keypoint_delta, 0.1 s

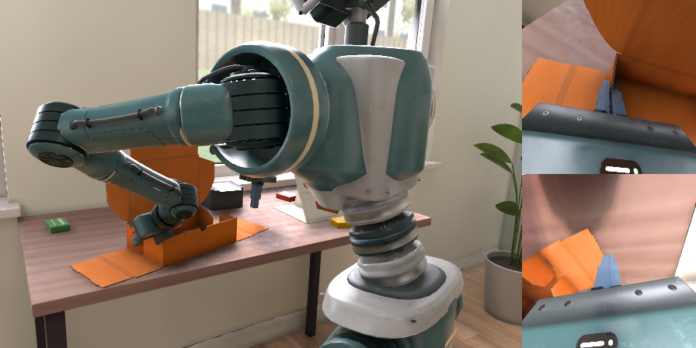R -7 354 1232, -10 99 -10, 81 14 57, 0. L -285 372 941, -61 63 48, 61 0 79, 2. Base. Camera 410, 1 20 98, 100 -4 0

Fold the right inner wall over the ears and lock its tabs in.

R503512506497499498504501503 L501515498489489500495489507 B500500500
